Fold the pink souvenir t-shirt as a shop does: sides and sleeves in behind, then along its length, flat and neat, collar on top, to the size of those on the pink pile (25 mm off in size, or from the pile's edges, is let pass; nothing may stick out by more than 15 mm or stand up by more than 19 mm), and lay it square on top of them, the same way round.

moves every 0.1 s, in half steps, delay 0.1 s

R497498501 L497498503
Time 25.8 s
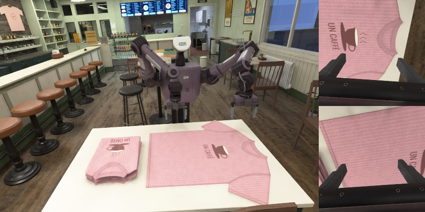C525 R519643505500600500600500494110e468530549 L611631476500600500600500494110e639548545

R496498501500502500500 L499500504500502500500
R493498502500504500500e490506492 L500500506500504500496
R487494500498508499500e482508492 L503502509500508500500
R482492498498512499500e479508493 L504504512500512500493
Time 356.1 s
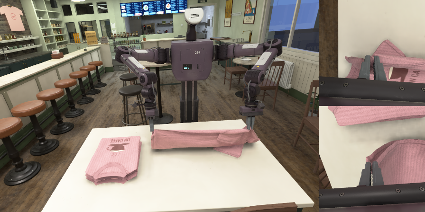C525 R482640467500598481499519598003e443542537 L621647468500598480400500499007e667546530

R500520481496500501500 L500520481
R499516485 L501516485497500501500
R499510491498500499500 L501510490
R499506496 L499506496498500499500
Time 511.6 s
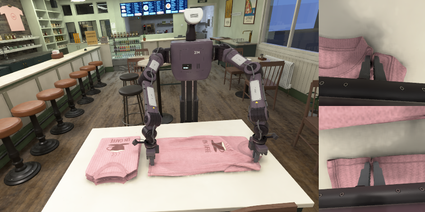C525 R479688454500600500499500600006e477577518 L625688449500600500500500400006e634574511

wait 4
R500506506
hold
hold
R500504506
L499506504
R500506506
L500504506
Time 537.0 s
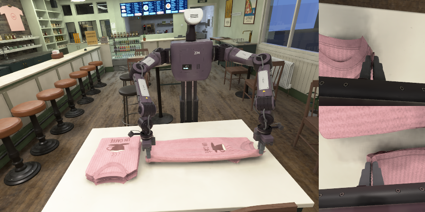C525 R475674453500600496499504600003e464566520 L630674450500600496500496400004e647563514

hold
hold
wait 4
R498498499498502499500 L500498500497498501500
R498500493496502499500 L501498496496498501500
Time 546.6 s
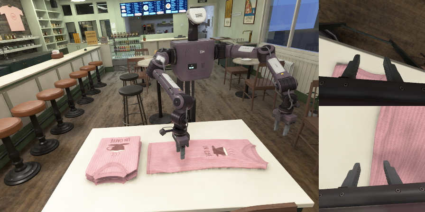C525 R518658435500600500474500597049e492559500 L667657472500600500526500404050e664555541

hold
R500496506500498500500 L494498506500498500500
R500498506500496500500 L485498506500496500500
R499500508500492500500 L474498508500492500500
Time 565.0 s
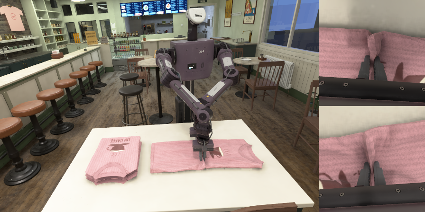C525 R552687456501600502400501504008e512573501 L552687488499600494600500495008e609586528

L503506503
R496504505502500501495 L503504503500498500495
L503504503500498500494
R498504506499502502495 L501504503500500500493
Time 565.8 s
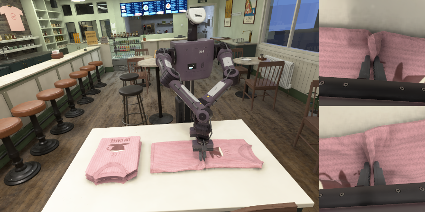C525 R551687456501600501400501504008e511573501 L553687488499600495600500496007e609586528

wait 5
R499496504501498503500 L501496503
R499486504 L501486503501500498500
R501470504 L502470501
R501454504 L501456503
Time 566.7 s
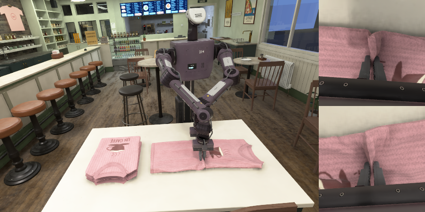C525 R551686456500600502400500503007e511573501 L553685488500600495600500496007e609585528

R501448504 L503450505
R501446504 L503448505
R501448503 L503450503
R499454502 L501452503
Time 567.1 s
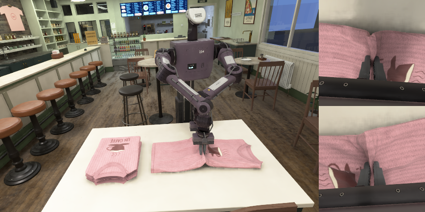C525 R551674456500600502400500503007e506565500 L553675488500600495600500496007e613581526

R499464502 L501464503
R501476503 L501476503
R501488504
L501496503
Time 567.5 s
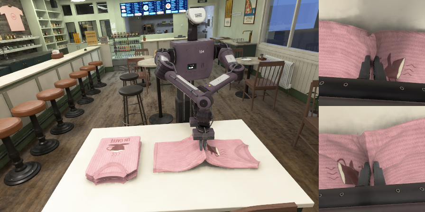C525 R551668456500600502400500503007e504561499 L553668488500600495600500496007e614578525

hold
hold
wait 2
R503492503 L501490504
R503484503498500499500 L501482504499498502500
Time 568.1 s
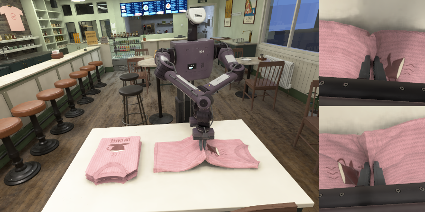C525 R551668456500600502400500503007e504560499 L553668488500600495600500496007e614577525

R503476503 L501478503
R501472503 L501474503e502480494
R501466503 L501466503e501468492
R501460504 L501460503e501462492
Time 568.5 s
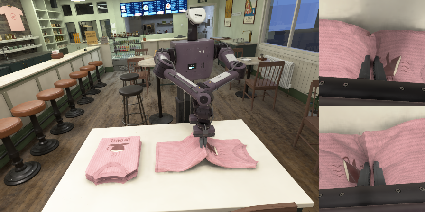C525 R552663456500600501400500503007e502558499 L552663488499600495600500497007e616575524

R501452504 L503452503e503464492
R501444503 L503446505e504460493
R501440503 L501440504e501444492
R501440504 L501438503e496438492
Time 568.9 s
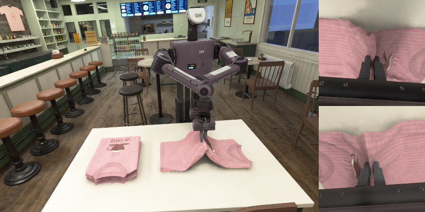C525 R552652456500600501400500503007e500552499 L552652488499600495600501497007e617566522

R501438504e499466504 L501438503e496434494
R501438503 L503438503e496428501
R501438504 L501438504e492428504
R501440504 L503440505e496436507
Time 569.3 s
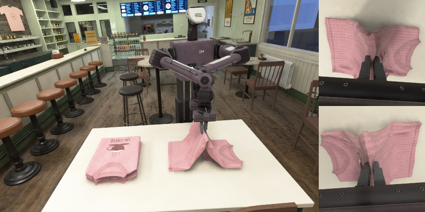C525 R552639456500600501400500503007e498544500 L552638488500600495600500497007e617551521

R501440504 L501440503e497450508
R503438503e510458509 L502438501e497450509
R501438503e511456510 L503440503e496450513
R501438503e513458513 L503440505e498454514
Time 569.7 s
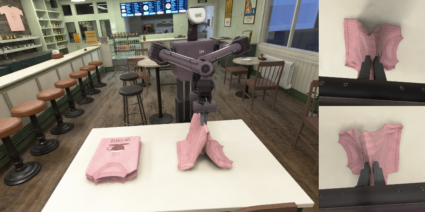C525 R552626456500600501400500503007e497536502 L552625488499600495600500497007e617538523

R503438505e515458513 L503438505e495452515
R503438505e513462513 L503438503e492452516
R501438504e516460516 L501438503e492456516
R501440503e518460516 L501440503e491454520
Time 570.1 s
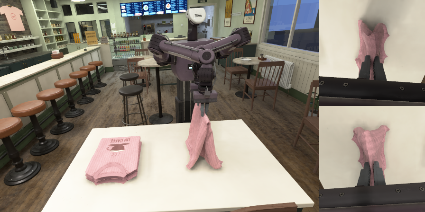C525 R552612456500600501400500503007e498526505 L553612488500600495600500497007e616527527

R501440503e516468516 L501442503e491458520
R501444504e518470516 L501444504e492468518
R501450503e520470517 L501448504e492470518
R501456503e519476513 L503456503e489468520
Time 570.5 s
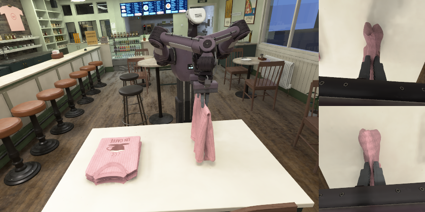C525 R551600456500600501400500503007e499518509 L552600488499600495600500497007e615517532

R503464505e516484509 L503466503e491476516
R503472505 L501472503
R501480503 L501480503
R499486502 L501486503
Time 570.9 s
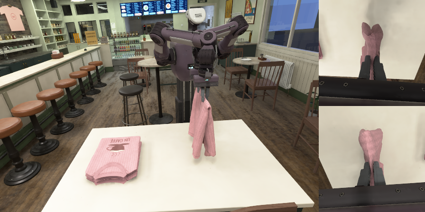C525 R552593456500600501400500503007e501513512 L552592488499600495600500497007e614512535

hold
L503496503
R503498505
hold
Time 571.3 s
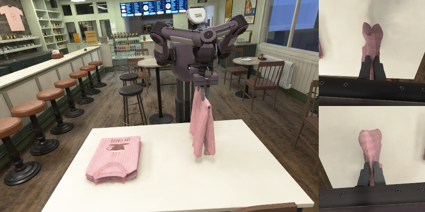C525 R551591456500600501400500503007e502512512 L552591488499600495600500497007e614511536

hold
hold
hold
hold
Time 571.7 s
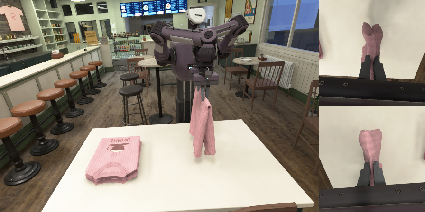C525 R552591456500600501400500503007e502512512 L553591488499600495600500497007e614511536

hold
hold
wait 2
R501498503501502498500 L504498501498502499500
R501498503501504498500 L506498500499506497500
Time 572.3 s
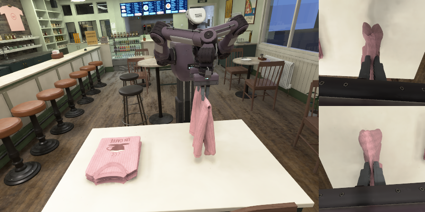C525 R552591456500600502400500503007e502512512 L553591488500600495600500497007e614511536

R499496502501508498500 L510496501499510496500
R499494504499512497500e499498502 L512494502499512496500
R499492504499514496500 L516494503499514496500
R499490504500518494500e491498501 L520492502499518496500e496484511
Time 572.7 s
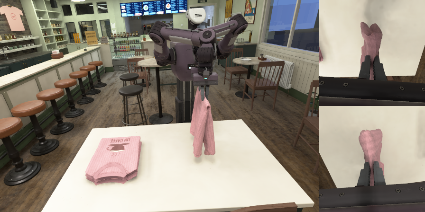C525 R551591456502600502401502510007e501512513 L554591488502600494599497489007e613510537

R499490502498522493500 L523490499498522493500e493474521
R499490504496524492500 L527490496498524493500e492478518
R498490506497528491500 L528490497499526491500
R501488504497530491500 L532488494497530491500
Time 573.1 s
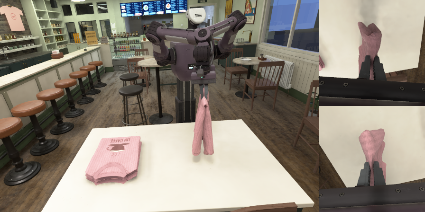C525 R551589456508600499404508527007e495512513 L560589487506600493596492473007e613505540

R501488504497530491500 L532486492495532490500
R503486505497530491500 L535486490495530490500
R503486505495532490500 L533486488495530490500
R503486503493532489500 L533488488493530489500
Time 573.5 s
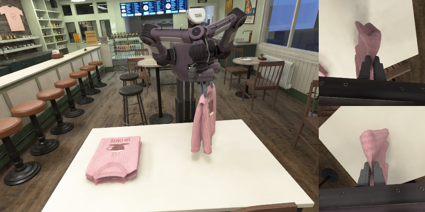C525 R551587456515599494414516548007e488513514 L566586484511599487586484452006e614502544

R505486504493530489500 L532488485493530489500
R505486504492530491500 L532486481492530491500
R505486504492530491500 L532486481490530491500
R509486503492530491500 L532486481490530491500
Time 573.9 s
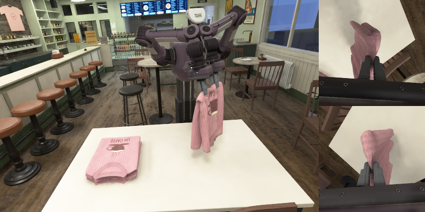C525 R551584456520597484429525566007e480515515 L573584480515597479571475434006e615499547

R509486505490530492500 L530486480490530491500
R509488505490530492500e492498506 L528488478490530492500
R508488507490530492500 L528488480489530494500
R508486507489528494500 L528486480489530494500
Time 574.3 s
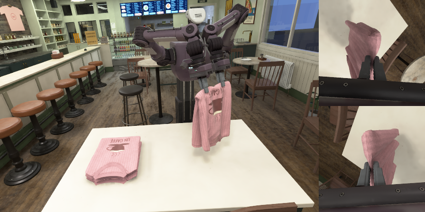C525 R553582456521594473447534578007e476516516 L579582474515594469553466422006e619497550

R508488507491526495500 L525488481489528494500
R508490507493526496500 L520490483491524495500
R508492507492522497500 L518492485493520496500
R508492507492518497500 L515492488492518497500
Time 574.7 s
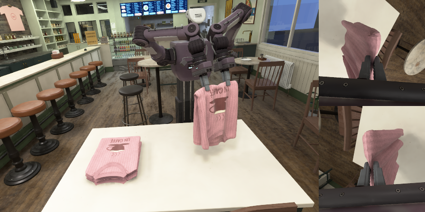C525 R554580457518591463465541584007e476515517 L584579470511591460535458416006e624495553

R506494506494516498500e512488502 L511492491494516498500
R506494508496512499500e513484504 L508494494494512498500
R504494506496508499500e511486504 L508496496496508499500
R503496505498506499500 L505496497497506501500
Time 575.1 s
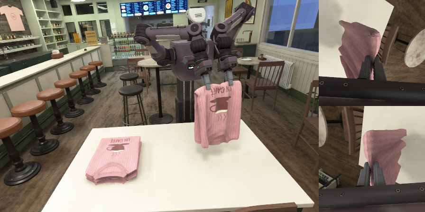C525 R555579458515589458475545586007e478513518 L586578467508589455525454415006e628495554

hold
hold
hold
L501498504
